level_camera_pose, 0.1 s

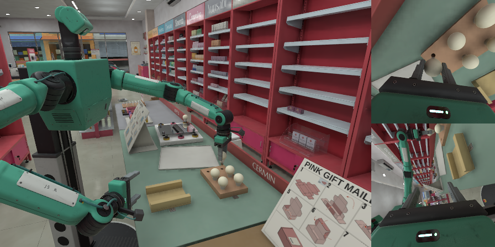R -179 435 671, 29 16 94, -1 99 -16, 74. L 181 518 1052, 0 100 0, -55 0 -84, 43. Base. Camera 618, -1 30 95, 100 2 0
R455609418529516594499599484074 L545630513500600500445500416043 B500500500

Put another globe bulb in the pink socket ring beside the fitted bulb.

L545618515499600500446500416038
